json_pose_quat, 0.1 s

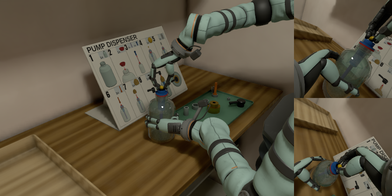R 482 48 188, 1 1 -100, 87 49 1, 10, tips 12 28 104, 21 51 105, 5 51 105. L 479 59 79, 79 -57 -24, -58 -81 1, 81, tips 13 17 99, 18 -82 106, 4 -81 107. Base. Camera 44 629 513, 58 -68 -45, -76 -64 -2
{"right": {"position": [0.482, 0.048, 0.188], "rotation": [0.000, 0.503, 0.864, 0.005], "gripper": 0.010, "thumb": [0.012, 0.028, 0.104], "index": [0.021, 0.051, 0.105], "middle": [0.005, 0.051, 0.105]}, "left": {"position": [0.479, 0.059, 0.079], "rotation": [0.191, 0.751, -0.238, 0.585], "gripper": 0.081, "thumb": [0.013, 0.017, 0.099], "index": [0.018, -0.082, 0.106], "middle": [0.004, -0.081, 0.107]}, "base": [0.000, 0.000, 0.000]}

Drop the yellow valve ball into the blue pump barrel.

{"right": {"gripper": 0.022, "thumb": [0.012, 0.019, 0.104], "index": [0.021, 0.060, 0.105], "middle": [0.005, 0.060, 0.105]}, "left": {"rotation": [0.190, 0.751, -0.239, 0.586], "gripper": 0.071, "thumb": [0.011, 0.010, 0.101], "index": [0.018, -0.070, 0.107], "middle": [0.004, -0.075, 0.107]}}
